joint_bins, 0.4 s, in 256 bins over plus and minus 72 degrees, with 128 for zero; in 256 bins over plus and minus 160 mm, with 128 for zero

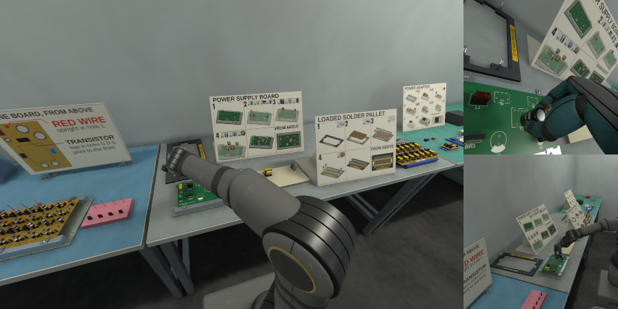R joints -34 1 -4 104 -40 63 85, 461 123 91, 6 1 -100, 79 -62 4, 9, tips 13 23 104, 13 53 105, 6 37 55. Torso joints 341. Base. Camera 24 136 528, 78 -21 -59, -26 -97 0

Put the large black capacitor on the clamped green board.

126 132 130 129 128 130 136 0 128 128 128 128 128 128 128 128 128 128 128 128 128
